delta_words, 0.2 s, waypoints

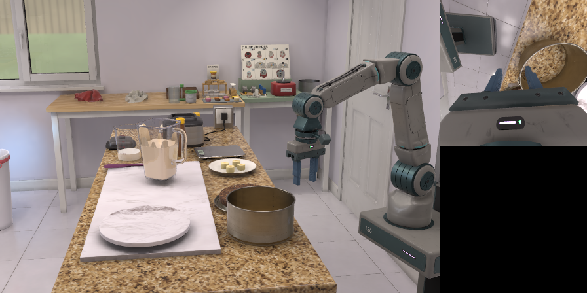R 250 502 1416, 0 100 1, -85 1 -52, 50. Base. Camera 669, 0 27 96, 100 1 0

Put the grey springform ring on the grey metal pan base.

R left 25 down 1 away 9 cw 14
